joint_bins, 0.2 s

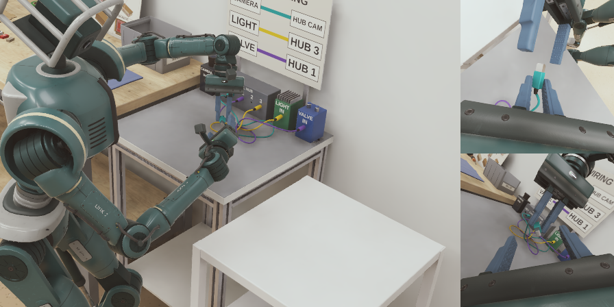R joints 32 -7 -48 82 -92 41 -111, 407 259 143, 0 100 1, 66 -1 75, 74. L joints 50 70 -37 109 99 -96 -55, 407 314 149, 2 -34 -94, -100 -1 -1, 18. Torso joints 401. Base. Camera 489 -1444 1100, -3 85 -52, 100 7 6

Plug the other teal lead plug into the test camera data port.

130 125 127 124 127 127 128 89 128 128 128 128 128 128 128 0 128 128 128 128
